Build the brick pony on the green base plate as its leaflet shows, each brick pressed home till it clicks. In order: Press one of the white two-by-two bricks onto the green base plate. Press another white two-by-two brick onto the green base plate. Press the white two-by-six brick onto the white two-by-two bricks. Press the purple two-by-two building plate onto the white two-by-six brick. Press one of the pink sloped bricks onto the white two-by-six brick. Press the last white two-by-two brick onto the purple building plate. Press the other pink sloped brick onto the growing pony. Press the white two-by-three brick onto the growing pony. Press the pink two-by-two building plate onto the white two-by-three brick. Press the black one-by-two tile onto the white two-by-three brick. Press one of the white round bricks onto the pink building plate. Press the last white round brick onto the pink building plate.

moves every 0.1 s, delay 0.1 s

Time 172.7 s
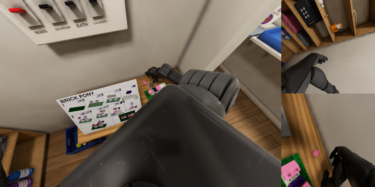C562 R522652366520596519423503564029t516517607i516577608m507544574r490540566l479539559e593605291 L342576271448487584581460543096t515512623i521394624m504394625r487393622l472396602e410611178 E456562

R470527509496479506500
R479521506497485504500
R489511502498492502500
R495504500
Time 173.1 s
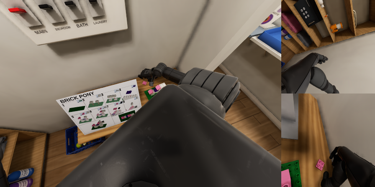C562 R511663369509598517409501541029t516517607i516577608m507544574r490540566l479539559e591601306 L342576271448487584581460543096t515512623i521394624m504394625r487393622l472396602e410611178 E456562

hold
hold
hold
hold
hold
